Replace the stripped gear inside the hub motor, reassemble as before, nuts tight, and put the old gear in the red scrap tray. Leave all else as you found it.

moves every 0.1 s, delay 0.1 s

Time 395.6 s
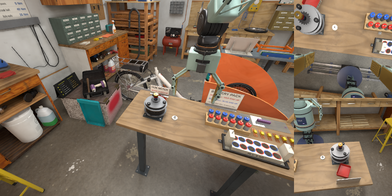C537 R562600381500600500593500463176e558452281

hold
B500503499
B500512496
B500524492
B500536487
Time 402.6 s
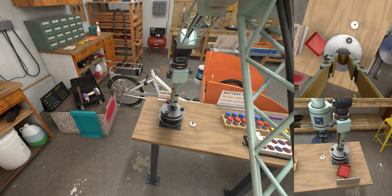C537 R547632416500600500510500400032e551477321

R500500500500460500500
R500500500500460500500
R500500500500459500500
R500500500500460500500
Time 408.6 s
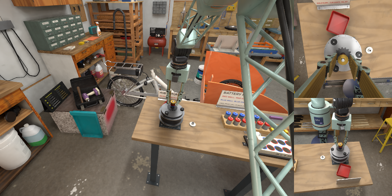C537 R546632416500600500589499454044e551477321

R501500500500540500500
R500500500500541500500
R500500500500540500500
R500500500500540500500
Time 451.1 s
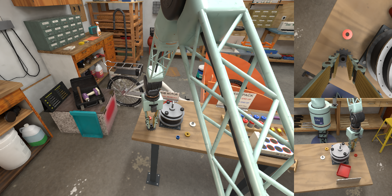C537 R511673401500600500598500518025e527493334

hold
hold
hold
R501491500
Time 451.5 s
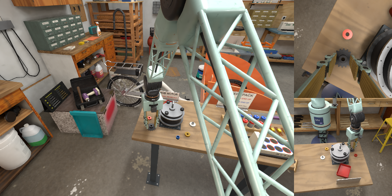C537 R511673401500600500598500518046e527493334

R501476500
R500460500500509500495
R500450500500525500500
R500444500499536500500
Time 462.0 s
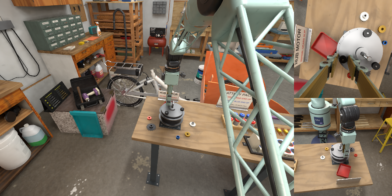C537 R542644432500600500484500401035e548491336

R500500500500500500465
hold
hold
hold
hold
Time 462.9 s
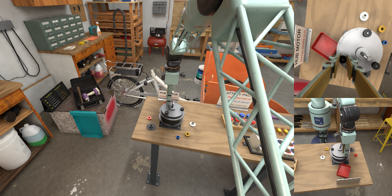C537 R542644432500600500486500401023e548491336

R500500500500461500500
R500500500500459500500
R500500500500459500500
R500500500500460500500
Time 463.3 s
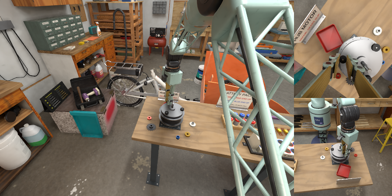C537 R542644432500600500540500408023e548491336

R500500500500460500500
R500500500500460500500
R500500500500459500500
R500500500500459500500
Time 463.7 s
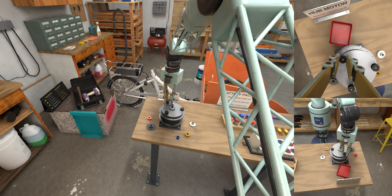C537 R542644432500600500585500448023e548491336

R500500500500460500500
R500500500500460500500
R500500500500460500500
R500500500500460500500
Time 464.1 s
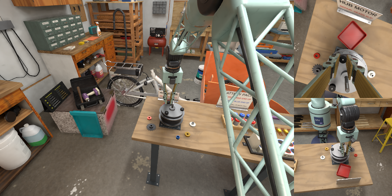C537 R542644432500600500600500507023e548491335

R500500500500459500500
R500500500500459500500
R500500500500460500500
R500500500500460500500
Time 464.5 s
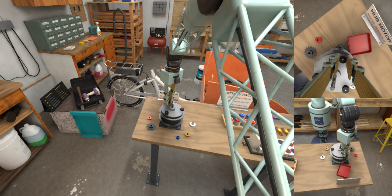C537 R541644432500600500578500563023e548491335

R500500500500459500500
R500500500500459500500
R500500500500460500500
R500500500500460500500
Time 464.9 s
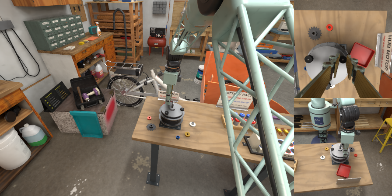C537 R541644432500600500527500596023e548491335

R500500500500460500500
R500500500500460500500
R500500500500460500500
R500500500500459500500
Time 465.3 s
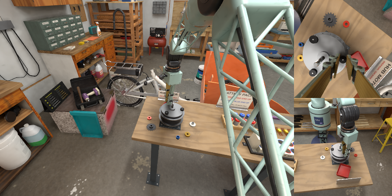C537 R541644432500600500468500595023e548491336

R500500500500459500500
R500500500500459500500
R500500500500460500500
R500500500501460500500
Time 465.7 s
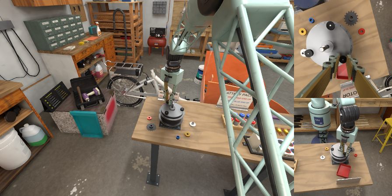C537 R541644432500600500419500558023e548491336

R500500500501466500500
R500500500500481500500
hold
hold
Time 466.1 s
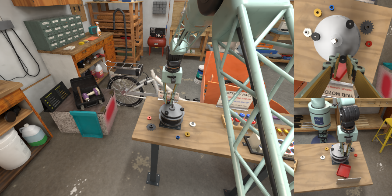C537 R542644432500600500401500516023e548491336

R500500500500501500512
hold
R500500500500500500500
hold
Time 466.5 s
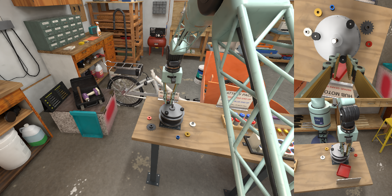C537 R542644432500600500401500516023e548491335

hold
hold
R500500500500501500500
R500500500500514500500
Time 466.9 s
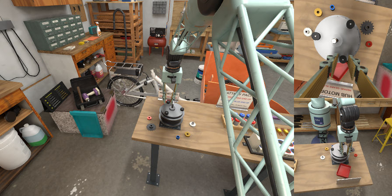C537 R542644432500600500401500516035e548491335

R500500500500530500500
R500500500500539500500
R500500500500540500500
R500500500500540500500
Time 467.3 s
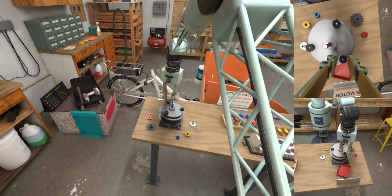C537 R542644432500600500418500557035e548491335

R500500500500541500500
R500500500500541500500
R500500500500540500500
R500500500500540500500
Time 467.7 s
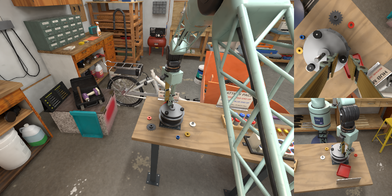C537 R542644432500600500473500596035e548491335

R500500500500540500500
R500500500500540500500
R500500500500540500500
R500500500500540500500
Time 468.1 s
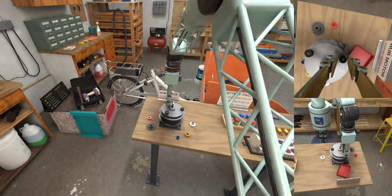C537 R542644432500600500525500597035e548491335

R500500500500540500500
R500500500500541500500
R500500500500541500500
R500500500500540500500
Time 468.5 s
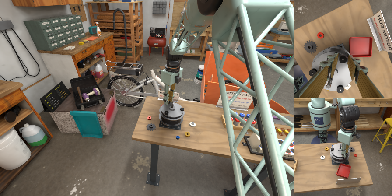C537 R542644432500600500577500564035e548491335

R500500500500540500500
R500500500500540500500
R500500500500540500500
R500500500500540500500
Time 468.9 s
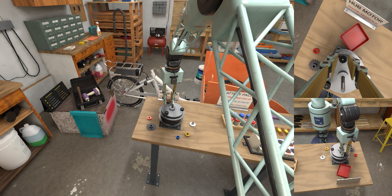C537 R542644432500600500600500509035e548491335

R500500500500541501500
R500500500500541501500
R500500500500540500500
R500500500500540500500
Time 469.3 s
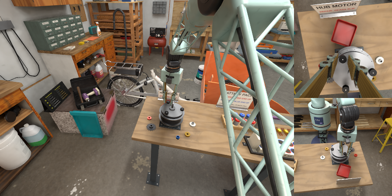C537 R542644431500600500586500450035e548491335

R500500500500540500500
R500500500500540500500
R499500500500541500500
R500500500500541500500
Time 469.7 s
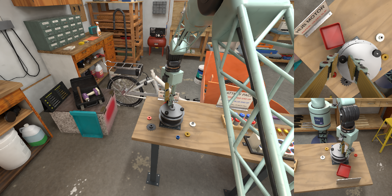C537 R542644431500600500542500409035e548491335

R500500500500540500500
R500500500500537500500
R500500500500523500500
R500500500500508500500
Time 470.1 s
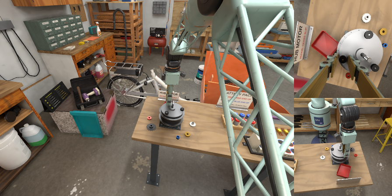C537 R542644431500600500487500401035e548491335

hold
R500500500500499500465
hold
hold
hold
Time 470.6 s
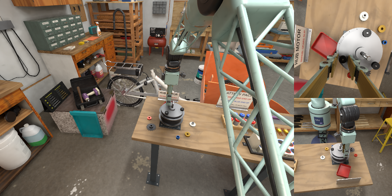C537 R542644431500600500485500401033e548491336

hold
hold
R500500500500497500500
R500500500500483500500
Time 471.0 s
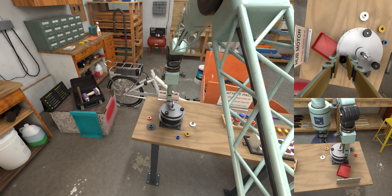C537 R542644432500600500485500401023e548491335

R500500500500468500500
R500500500500461500500
R500500500500460500500
R500500500500460500500
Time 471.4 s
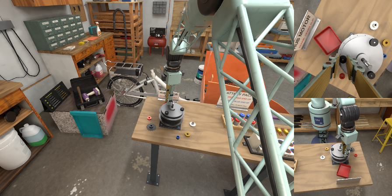C537 R542644432500600500525500403023e548491336

R500500500500460500500
R500500500500460500500
R500500500500459500500
R500500500500459500500
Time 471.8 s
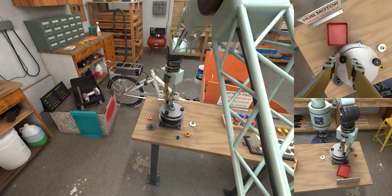C537 R542644432500600500575500434023e548491336

R500500500500460500500
R500500500500460500500
R500500500500460500500
R500500500500459500500
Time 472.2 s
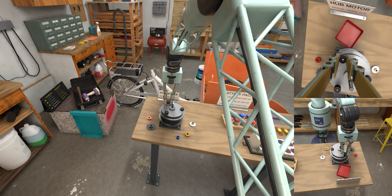C537 R542644432500600500599500490023e548491336

R500500500500459500500
R500500500500460500500
R500500500500460500500
R500500500500460500500
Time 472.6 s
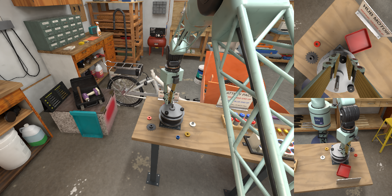C537 R542644432500600500587500549023e548491336

R500500500500459500500
R500500500500459500500
R500500500500460500500
R500500500500460500500
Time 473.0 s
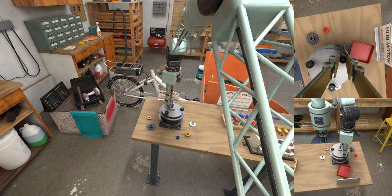C537 R541644432500600500536500593023e548491336

R501500500500460500500
R501500500500460500500
R500500500500459500500
R500500500500459500500
